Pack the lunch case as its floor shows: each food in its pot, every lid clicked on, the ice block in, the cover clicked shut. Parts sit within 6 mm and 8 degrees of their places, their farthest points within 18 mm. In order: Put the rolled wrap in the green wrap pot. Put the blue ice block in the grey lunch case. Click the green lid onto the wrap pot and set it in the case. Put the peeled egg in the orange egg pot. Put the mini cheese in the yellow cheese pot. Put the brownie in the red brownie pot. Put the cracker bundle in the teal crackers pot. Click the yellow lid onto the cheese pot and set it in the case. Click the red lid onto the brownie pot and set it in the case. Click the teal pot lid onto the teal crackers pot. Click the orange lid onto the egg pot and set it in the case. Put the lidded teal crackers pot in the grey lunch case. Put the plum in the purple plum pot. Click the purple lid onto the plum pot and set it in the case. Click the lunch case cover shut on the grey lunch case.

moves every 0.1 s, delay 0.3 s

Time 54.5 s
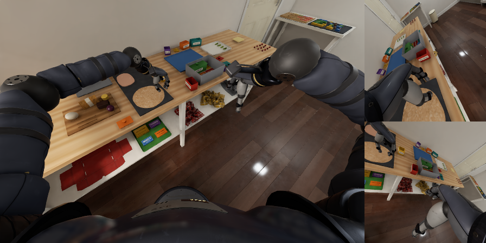C555 R548581334500600500494500600096t515488623i521606624m504606625r487607622l472604602e623559289 L470613384502600496431498428030t515476624i524431625m506430625r490460566l478461559e406554307

L447505487500482500500
L448504488500483501500
L448504487500483501500
L447504488500483500500
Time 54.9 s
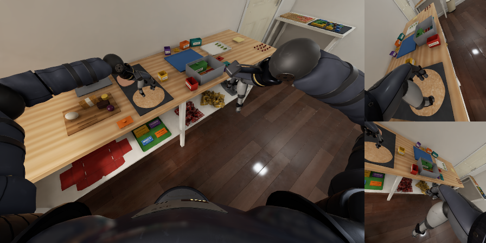C555 R548581334500600500494500600096t515488623i521606624m504606625r487607622l472604602e624559289 L450614378503600497450499413053t515487624i524419625m506419625r490460566l478461559e392552297

L447505488500483500500e478498473
L447505487500483501500e481497474
L448504488500483501500e483499474
L448503488500482501500e485500475
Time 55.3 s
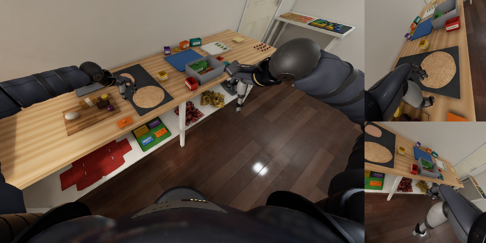C555 R548581334500600500494500600096t515488623i521606624m504606625r487607622l472604602e624559289 L426616373503600498475499403054t515488624i524419625m506419625r490460566l478461559e379552284

L447504488500482501500e487501476
L447504487500483501500e489501477
L447504487500483501500
L447504488500483501500
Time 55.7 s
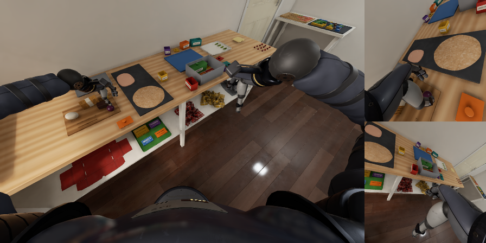C555 R548581334500600500494500600096t515488623i521606624m504606625r487607622l472604602e624559289 L402618367502600500502499400054t515488624i524419625m506419625r490460566l478461559e372551272

L448505488500483501500
L448504488500483501500
L448504488500482501500
L447505488500482501500e497499492
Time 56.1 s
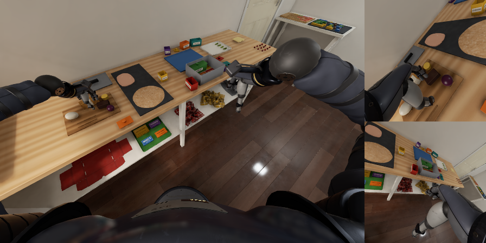C555 R548581334500600500494500600096t515488623i521606624m504606625r487607622l472604602e624559290 L379620361501600500528500404054t515488624i524419625m506419625r490460566l478461559e368552262

L449505488500483500500e498498495
L460506491500487500500
L473507493500491501500
L486505496500494501500
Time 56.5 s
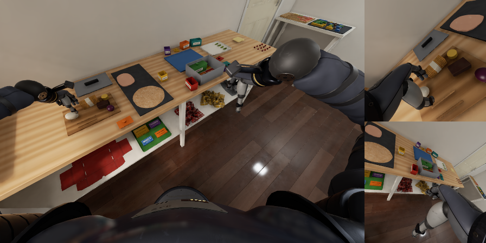C555 R548581334500600500494500600096t515488623i521606624m504606625r487607622l472604602e624559289 L355622355501600500553500415054t515488624i524419625m506419625r490460566l478461559e366553256

L494503499
hold
hold
hold
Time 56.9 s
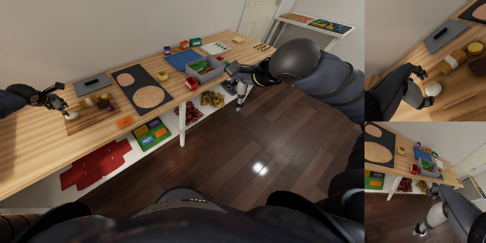C555 R548581334500600500494500600096t515488623i521606624m504606625r487607622l472604602e624559289 L345625352500600500564500423054t515488624i524419625m506419625r490460566l478461559e366553256

hold
L501508500500501500500
L501517500500502500500
L500519499500502500500
L500517499500502500500
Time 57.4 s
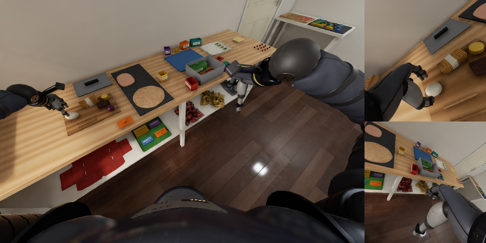C555 R548581334500600500494500600096t515488623i521606624m504606625r487607622l472604602e624559289 L345625353500600500563500423054t515488624i524419625m506419625r490460566l478461559e366553256

L500513499
L500509500500501500500
L500504500
hold
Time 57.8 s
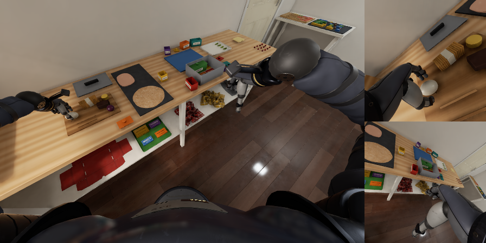C555 R548581334500600500494500600096t515488623i521606624m504606625r487607622l472604602e624559289 L345633352500600500561500421054t515488624i524419625m506419625r490460566l478461559e366555257

L500500500
hold
Lt500495500i500504500m500504500
L500501500t500494500i500505500m500505500
Li500505500m500505500
Lt500496500i500505500m500505500
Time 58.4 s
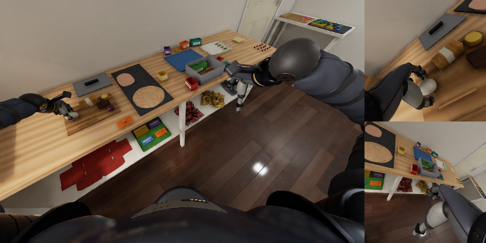C555 R548581334500600500494500600096t515488623i521606624m504606625r487607622l472604602e624559289 L345635352500600500561500420053t515487624i524419625m506419625r490460566l478461559e367556258

Lt500497500i500505500m500505500
Lt500497500i500505500m500505500
Lt500497500i500505500m500505500
Lt500501500i500505500m500505500
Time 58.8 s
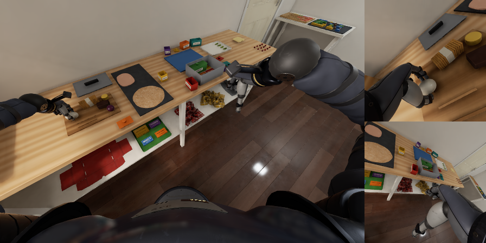C555 R548581334500600500494500600096t515488623i521606624m504606625r487607622l472604602e624559289 L345635352500600500561500420040t515481624i524426625m506426625r490460566l478461559e367556258

Lt500499500i500501500m500501500
Lt500494499i500501499m500501499r500500498l501499499
Lt500492499r500500497l501499497
Lt500492499i500502500m500503499
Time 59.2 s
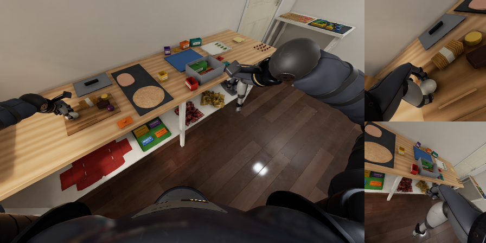C555 R548581334500600500494500600096t515488623i521606624m504606625r487607622l472604602e624559289 L345635352500600500560500420036t515482624i524431626m506431626r490460566l478461559e367556258

L500498500t500494500i499503500r500500497l500500497
L500495500r500500497
L500488500r500500497l500500498
L500480500t501495499r500499497l500499498
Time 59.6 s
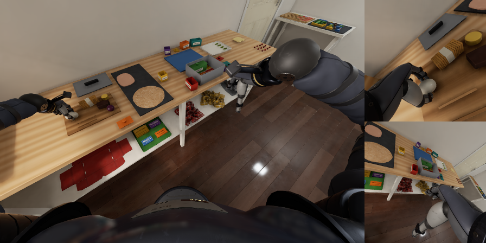C555 R548581334500600500494500600096t515488623i521606624m504606625r487607622l472604602e624559289 L345635352500600500561500420034t515479624i524430625m506430625r490460563l479460557e367556258

L501469500t501494499i500504499m500504499
L501461499
L500458500
L500460500
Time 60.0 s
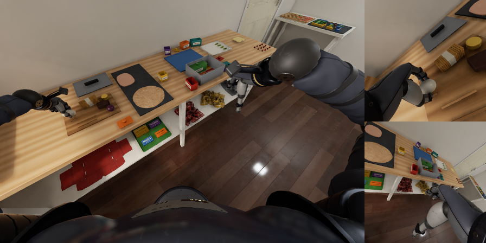C555 R548581334500600500494500600096t515488623i521606624m504606625r487607622l472604602e624559289 L345629352500600500561500420033t515478624i523431625m506430625r490459560l479460554e366555257

L501467500
L500476500e500493498
L499488500e501494500
hold
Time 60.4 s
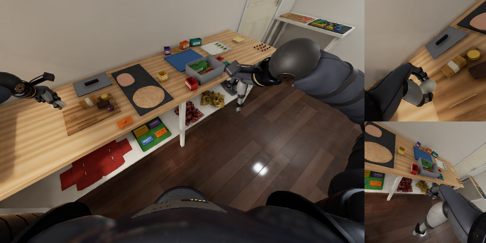C555 R548581334500600500494500600096t515488623i521606624m504606625r487607622l472604602e624559290 L345611352500600500560500420031t515478624i524432625m506431625r490459559l478460553e365551253

hold
hold
hold
B504500495
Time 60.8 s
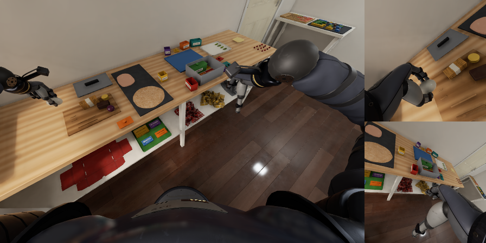C555 R548581334500600500494500600096t515488623i521606624m504606625r487607622l472604602e624559289 L345607352500600500560500420031t516478624i524432625m506432625r490459559l478460553e365550252

B512500487
Lt500494499r499499499 B521500477
L502501504 B529499468
R502502504 B537499459
L502500503 B544498453
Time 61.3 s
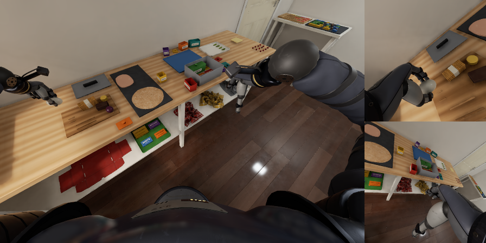C555 R548581335500600501494499600096t515488623i521606624m504606625r487607622l472604602e624560291 L345607353500600501561500420031t516478624i524432625m506432625r490459559l478460553e365550254

B550498446
L502500502 B556497440
R501501501 B560496435
R502501501 B564496431
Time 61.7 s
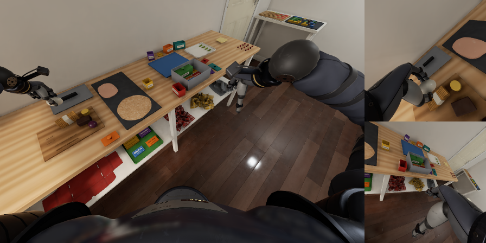C555 R548581334500600500494500600096t515488623i521606624m504606625r487607622l472604602e624559289 L345607353500600500561500420031t515477624i524432625m506432625r490458558l478460553e365550253

B566496430
B568495428
B569495426
B568495429
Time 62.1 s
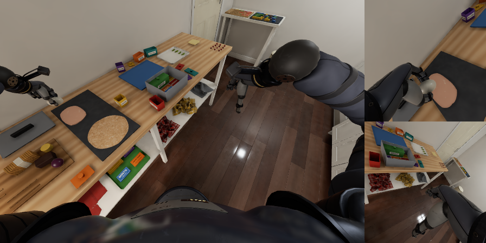C555 R549581334501600500494500600096t515488623i521606624m504606625r487607622l472604602e625559289 L346607353500600500560500420031t515477624i524432625m506432625r490458558l478460553e365550253

B566495431
B563496433
B559496438
B554496442
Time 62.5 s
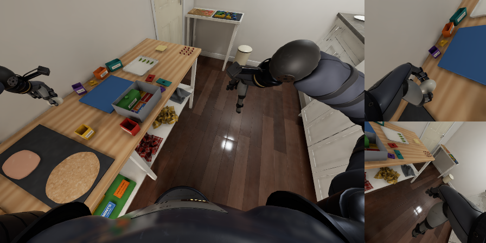C555 R549581334500600500494500600096t515488623i521606624m504606625r487607622l472604602e625559288 L345607353500600500561500420030t515477624i524432625m506432625r490458558l478460553e365550252

B549497448
B543498457
R499499498 B535498464
L499499497 B527498470
